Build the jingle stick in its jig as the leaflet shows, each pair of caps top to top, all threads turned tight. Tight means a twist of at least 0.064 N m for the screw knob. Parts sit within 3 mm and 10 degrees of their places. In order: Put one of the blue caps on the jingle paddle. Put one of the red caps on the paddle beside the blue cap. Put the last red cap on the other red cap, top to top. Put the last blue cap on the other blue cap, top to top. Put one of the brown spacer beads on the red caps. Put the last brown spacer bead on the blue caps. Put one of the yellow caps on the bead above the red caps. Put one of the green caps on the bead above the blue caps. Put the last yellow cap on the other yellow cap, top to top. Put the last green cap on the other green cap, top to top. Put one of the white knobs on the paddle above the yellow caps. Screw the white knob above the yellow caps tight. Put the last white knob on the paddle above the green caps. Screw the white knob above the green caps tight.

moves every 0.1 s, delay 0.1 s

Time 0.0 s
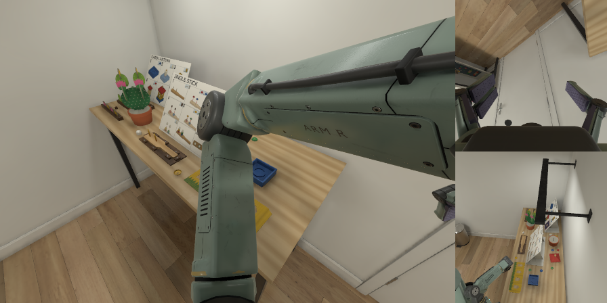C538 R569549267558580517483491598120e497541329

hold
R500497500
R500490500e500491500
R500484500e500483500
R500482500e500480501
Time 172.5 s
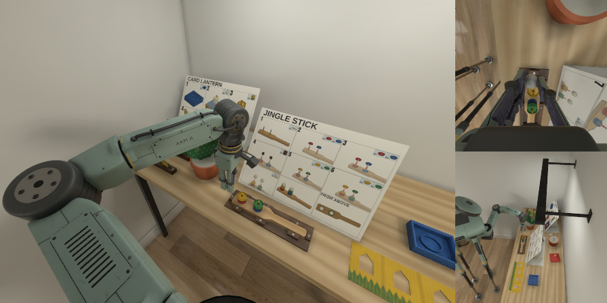C538 R502610351500600500550500587023e428559299

R518502493500505499500
R510510496500503499500
R503512498
R501508500500501500500
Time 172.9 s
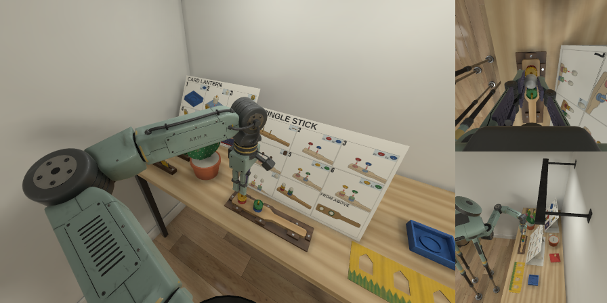C538 R510609347500600500556500583023e432558303

R500505501
R500503500
hold
hold
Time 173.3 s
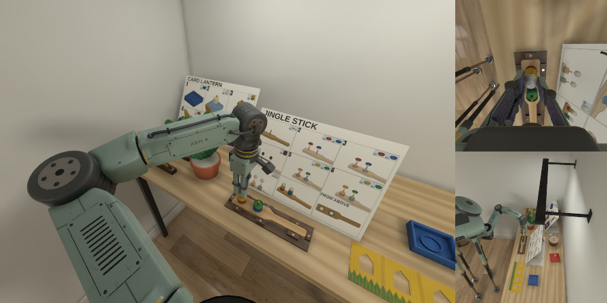C538 R510612347500600500557500582023e432559304

hold
R500501500
R500502501
R500503500
R500504500
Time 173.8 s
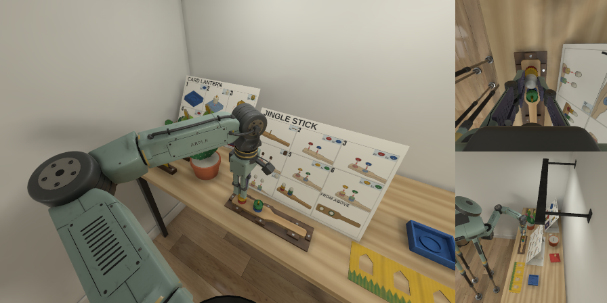C538 R510613347500600500557500582023e432560304

R500505500
R500505500
R500504500
R500503500
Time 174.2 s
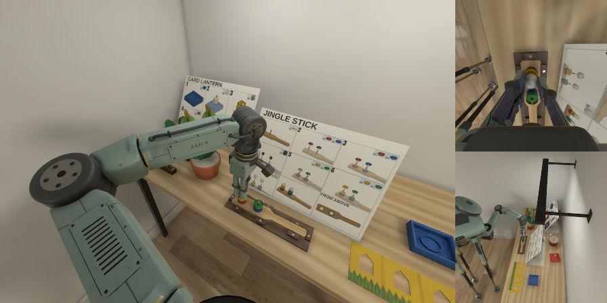C538 R510614347500600500557500582023e431560304

hold
hold
R500501500500522500504e500504501
R500501500500545500500
R500501500500557500500
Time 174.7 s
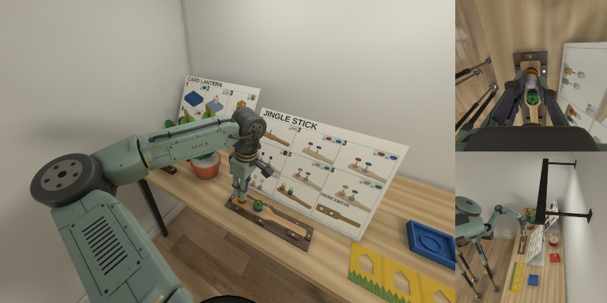C538 R510615347500600500565500576023e431561304

R500501500500556500500e500513503
R500501500500557500500
R500501500500557500500
R500501500500556500500e500500500
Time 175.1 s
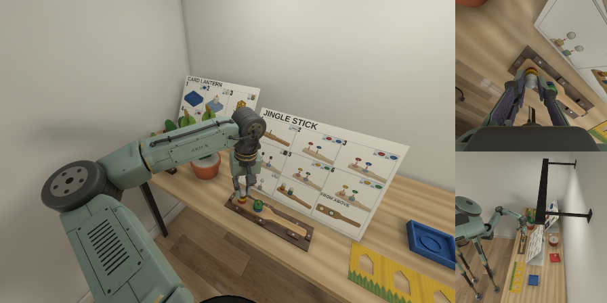C538 R510615347500600500600500504023e431567306

R500501499500556500500e500491498
R500501499500557500500
R500501500500557500500e500510502
R500501500500557500500e500500500
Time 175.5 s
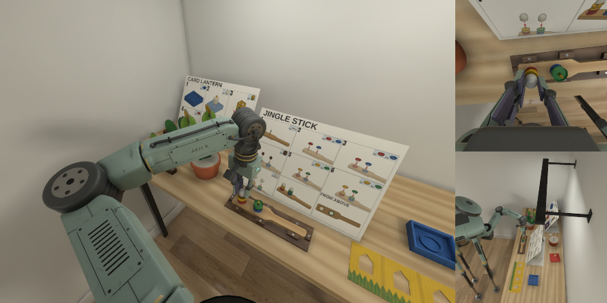C538 R510615347500600500572500430023e431568306

R500501500500556500500e498492497
R500501500500555500500
R500501500500556500500e499509501
R500501500500557500500e500496499
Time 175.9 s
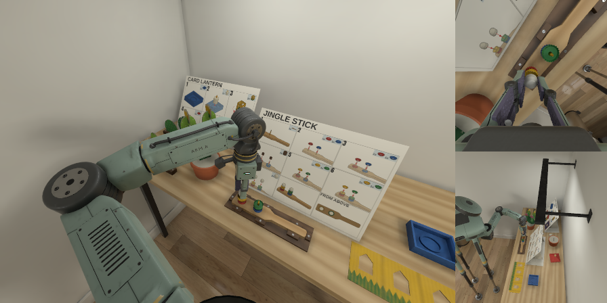C538 R510615347500600500488500401023e431569306

R500501500500556500500e500491498
R500501500500556500500
R500501500500557500500e500510502
R500501500500556500500e501497500
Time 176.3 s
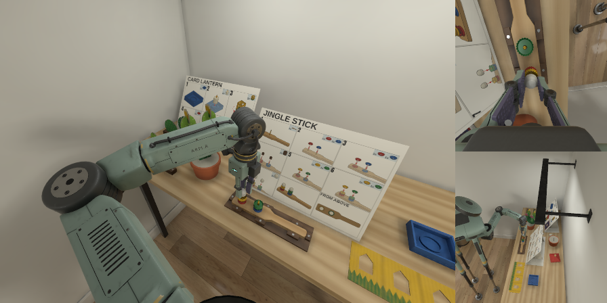C538 R510615347500600500425500434023e431568305

R500501500500556500500e499494498
R500501500500557500500
R500501500500557500500e500510502
R500501500500556500500
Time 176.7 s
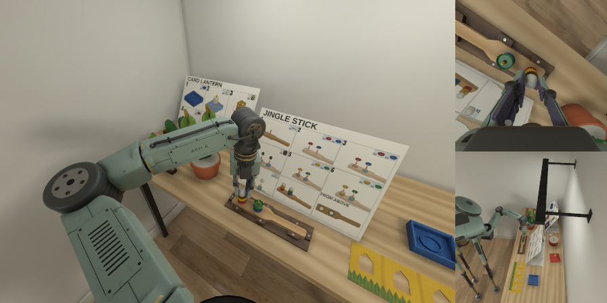C538 R510615348500600500402500519023e431569306

R499501500500552500510
R499501500500533500509e500508501
R500500500500510500500
R500499500500481500500
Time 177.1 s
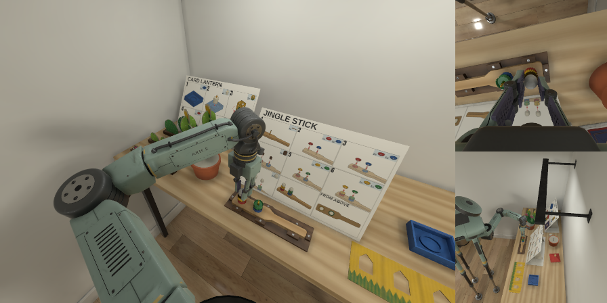C538 R510615347500600500429500570028e432573306

R500500500500459500500e499492498
R500500500500449500500
R500500499500448500500e499488497
R500500499500448500500
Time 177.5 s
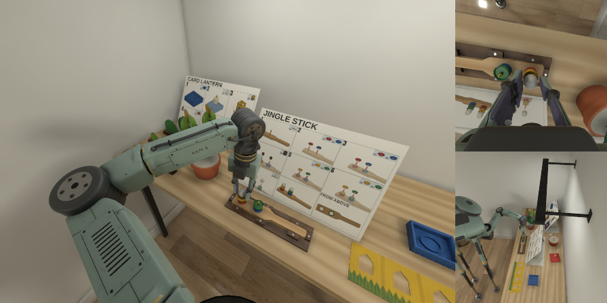C538 R510615347500600500405500530032e431570306

R499500500500447500500e499486496
R500500500500447500500
R500500500500448500500e501485497
R500500500500447500500
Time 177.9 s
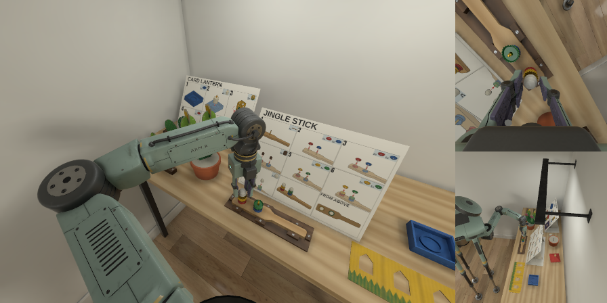C538 R510615347500600500410500456032e431565305

R500499500500447500500e500485496
R500500499500448499500
R500500500500448500500e501485496
R500500500500448500500
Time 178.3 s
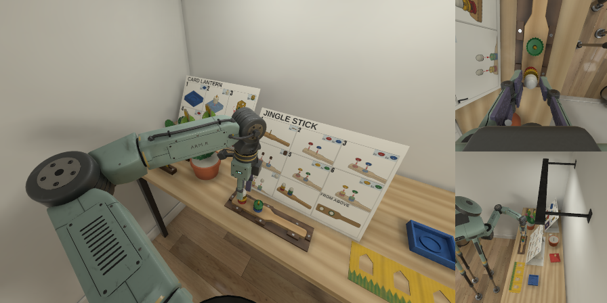C538 R510615347500600500467500406032e431559303

R501499500500446500500e502481495
R501500500500447499500
R500500500500448500500e503482495
R500500500500448500500e500497499
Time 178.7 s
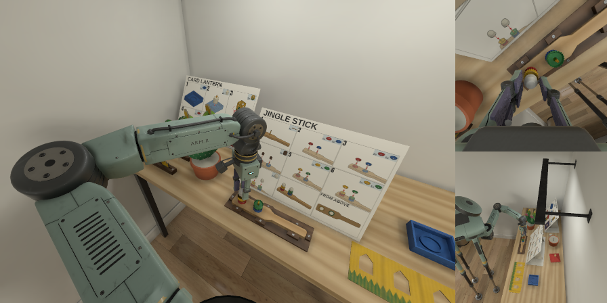C538 R510615347500600500542500409032e432552301

R500500500500447500500
R501500500500448499500e501499500
R500500500500448500500e500503501
R500500500500448500500
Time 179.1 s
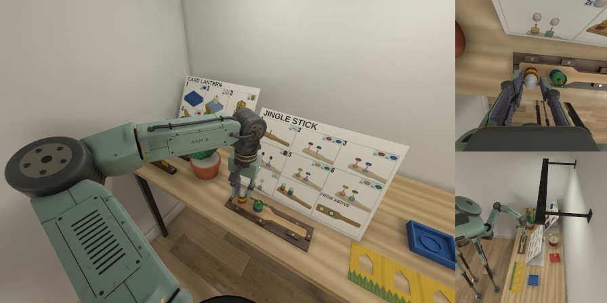C538 R510615347500600500593500464032e433550301

R500500501500447500500e500502501
R500500501500447500500e500502501
R500500500500447500500
R500500500500448500500e500497499
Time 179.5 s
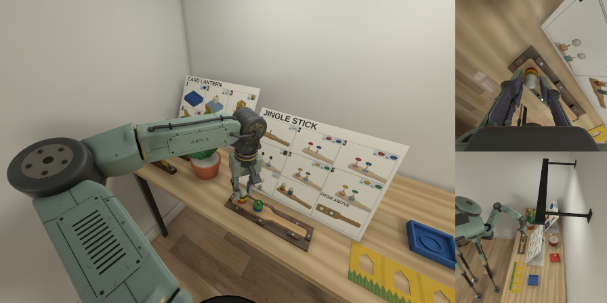C538 R510615347500600500592500538032e433551301

R500500500500451500487e499503501
R500500500500468500500
hold
R500500500
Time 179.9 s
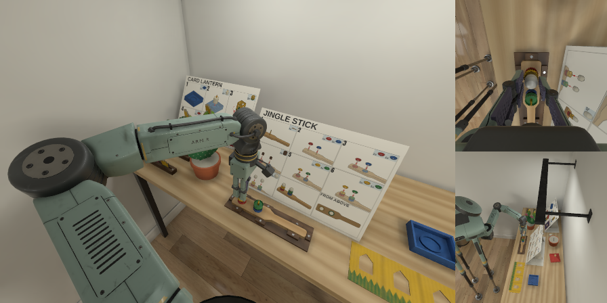C538 R510615347500600500549500587024e433550301

R500500500500500500493
hold
hold
R500500500500522500500
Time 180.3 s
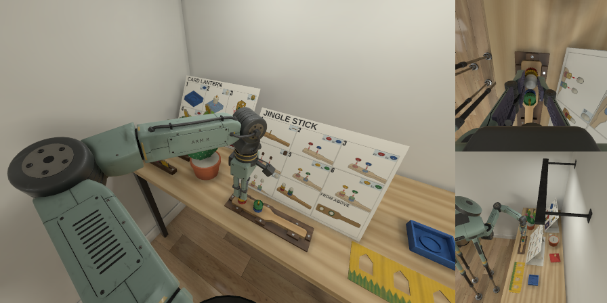C538 R510615347500600500549500587023e433550301

R500500500500543500500
R500500500500552500500e496516503
R500500499500552500500
R500500499500551500500e498514503
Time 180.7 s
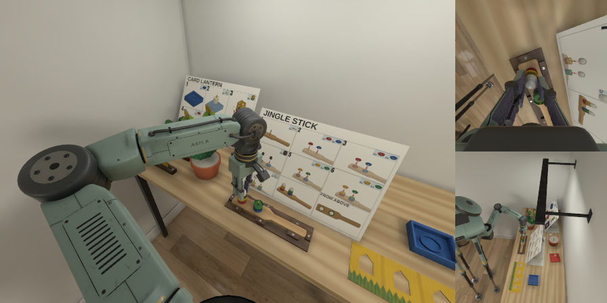C538 R510615347500600500585500553023e432555302

R500500500500552500500
R500500500499554500500e500513504
R500500500499552500500
R500500499500552500500
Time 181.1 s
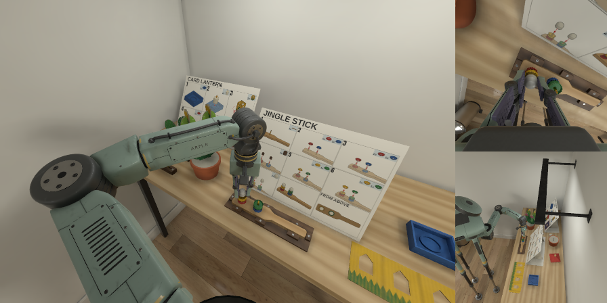C538 R510615347500600500596500471023e431563304

R500500499500552500500e500513503
R500500500500552500500
R500500500500553500500e501512503
R500500500500552500500e500506501
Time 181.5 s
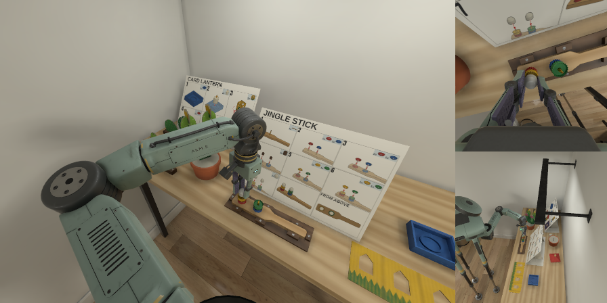C538 R510615347500600500558500418023e431567305

R500500500500553500500e500491498
R500500500500553500500
R499500500500553500500e501503501
R500500500500552500500
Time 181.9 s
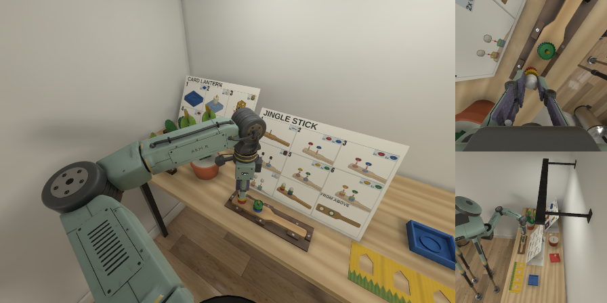C538 R510615347500600500485500401023e431567305

R500500500500552500500e500495499
R500500500500553500500e501492499
R499500500500552500500
R500500500500552500500e501507502
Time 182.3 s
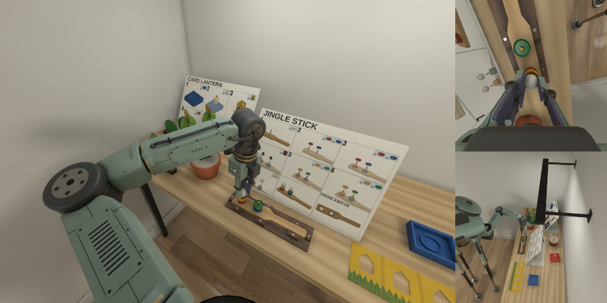C538 R510615347500600500420500439023e431567305

R500500500500553500500e500494499
R500500500500552500500e500490498
R500500500500552500500
R500500500500552500500e500510502
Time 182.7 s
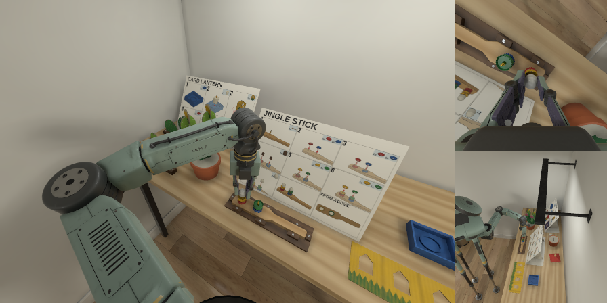C538 R510615347500600500401500511023e431567305

R500500500500550500510
R500500500500532500509
R500500500500509500500
R500500500500481500500e500494499
